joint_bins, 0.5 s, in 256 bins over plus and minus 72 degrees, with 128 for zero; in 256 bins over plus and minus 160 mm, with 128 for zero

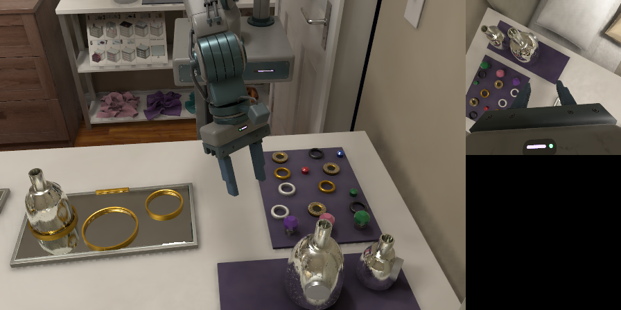R joints 20 47 31 78 -16 43 -25, 728 23 233, 28 18 -94, 56 -83 0, 52. Torso joints 600. Base. Camera 1304 -46 769, -77 6 -63, 7 100 0

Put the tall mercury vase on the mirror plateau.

104 141 121 100 125 142 143 121 128 128 128 128
